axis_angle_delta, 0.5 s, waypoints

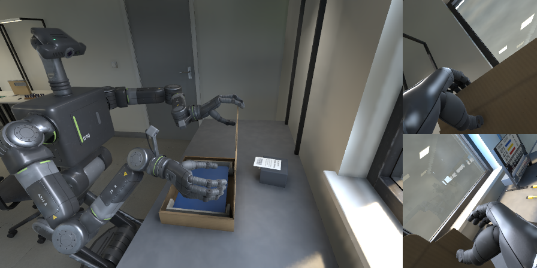R 624 -215 280, 91 38 -17, 38 -92 0, 62, tips 15 8 124, 21 86 125, 4 86 125, -12 86 121, -27 86 110. L 666 68 341, 91 1 -42, -42 0 -91, 62, tips 15 -8 125, 21 -85 125, 4 -86 125, -13 -86 122, -27 -88 109. Base. Camera 684 -626 611, -20 87 -45, 98 19 -7

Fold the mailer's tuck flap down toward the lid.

right position: -0.1 0.0 0.0; gripper: 6.3; thumb: 0.0 0.0 0.0; index: 0.0 0.0 0.0; middle: 0.0 0.1 0.0; ring: 0.0 0.0 0.0; little: -0.1 0.3 -0.1
left position: -0.9 0.1 -1.4; rotation: 0.01 -1.00 0.00 10.1; gripper: 6.2; thumb: 0.0 0.1 0.0; index: 0.0 0.0 0.0; middle: 0.0 0.0 0.0; ring: 0.0 0.0 0.0; little: 0.0 0.0 0.0
base: 0.0 0.0 0.0
